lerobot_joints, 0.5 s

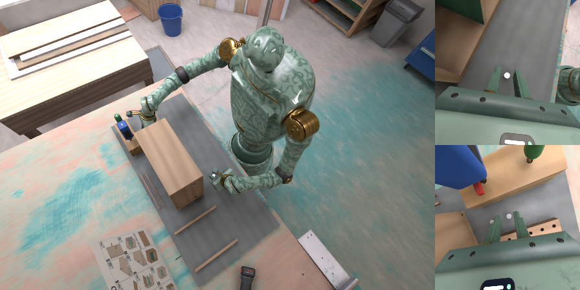R joints 49 33 -36 93 74 -114 76, 584 -272 80, 34 -5 -94, -13 -99 0, 27. L joints 13 15 -7 117 99 -122 -11, 404 126 54, 9 -66 -75, -99 -15 2, 27. Torso joints 312. Base. Camera 647 444 1183, -28 -35 -89, -83 56 4
{"right_j1.pos": 49.4, "right_j2.pos": 33.0, "right_j3.pos": -36.4, "right_j4.pos": 92.5, "right_j5.pos": 73.6, "right_j6.pos": -113.7, "right_j7.pos": 76.0, "right_grip.pos": 25, "left_j1.pos": 13.3, "left_j2.pos": 15.4, "left_j3.pos": -6.7, "left_j4.pos": 117.1, "left_j5.pos": 98.8, "left_j6.pos": -122.0, "left_j7.pos": -10.9, "left_grip.pos": 25, "t1.pos": 311.7, "forward.pos": 0.0, "left.pos": 0.0, "turn_left.pos": 0.0}

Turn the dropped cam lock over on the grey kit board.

{"right_j1.pos": 49.4, "right_j2.pos": 32.9, "right_j3.pos": -36.4, "right_j4.pos": 92.4, "right_j5.pos": 73.5, "right_j6.pos": -113.6, "right_j7.pos": 75.9, "right_grip.pos": 25, "left_j1.pos": 13.3, "left_j2.pos": 14.6, "left_j3.pos": -5.2, "left_j4.pos": 109.2, "left_j5.pos": 102.8, "left_j6.pos": -122.0, "left_j7.pos": -24.7, "left_grip.pos": 25, "t1.pos": 312.0, "forward.pos": 0.0, "left.pos": 0.1, "turn_left.pos": 0.0}
